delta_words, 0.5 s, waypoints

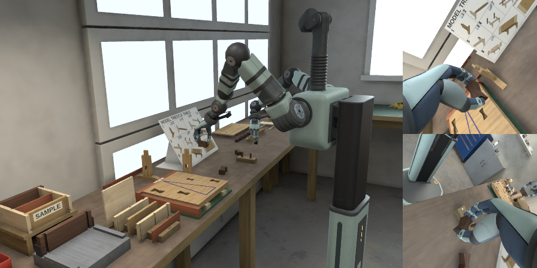R 294 536 1882, -1 100 0, -23 0 -97, 28, tips 13 19 104, 20 60 105, 5 60 105, -9 36 46. L -6 436 1529, -1 100 0, 82 1 -57, 36, tips 13 -15 104, 20 -63 105, 5 -63 105, -8 -36 47. Base. Camera 642, -1 25 97, 100 4 0

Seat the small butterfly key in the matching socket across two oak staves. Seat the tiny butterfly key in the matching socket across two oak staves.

R left 2 down 2 away 1 tipaway 0 close 15t503530489i497484495m499485494r500500500 L left 2 down 2 away 2 tipaway 0 close 15t503469490i498518496m499516495r500500500 B417511543
